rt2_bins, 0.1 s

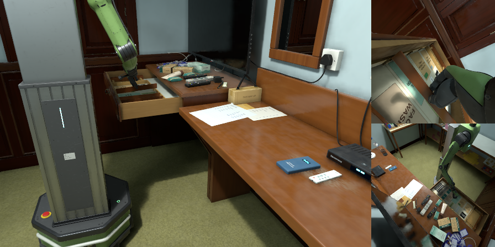R 433 -380 758, 21 -38 -90, 97 17 16, 0, tips 15 40 124, 23 54 125, 6 54 125, -10 43 56. Base. Camera -1307 -205 1226, 88 -26 -39, -29 -96 0

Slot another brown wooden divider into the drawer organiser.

0 128 128 128 128 128 128 255 128 128 128 128 128 128 128 128 128 128 128 128 128 128 128
